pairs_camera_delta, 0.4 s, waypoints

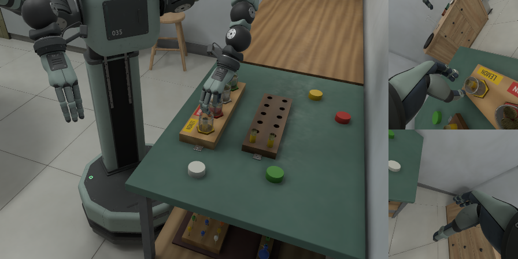R -272 -57 776, -3 79 61, 48 55 -68, 81, tips 13 -10 103, 18 89 104, 3 90 105, -11 90 102. L 46 -65 987, -6 81 58, 56 -46 69, 32, tips 12 -17 105, 20 -61 105, 5 -62 105, -9 -34 55. Base. Camera 667, 3 -79 -61

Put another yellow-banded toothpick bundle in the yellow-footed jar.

R: position x=+0 y=+0 z=+0 | L: position x=+100 y=+28 z=-16 rotation rx=+3.3 ry=-25.6 rz=-20.3 grip=+1 thumb thumb_x=+0 thumb_y=+0 thumb_z=+0 index index_x=+0 index_y=+0 index_z=+0 middle middle_x=+0 middle_y=+0 middle_z=+0 ring ring_x=+0 ring_y=+0 ring_z=+0 | base forward=+0 left=+0 turn_left=+0.0
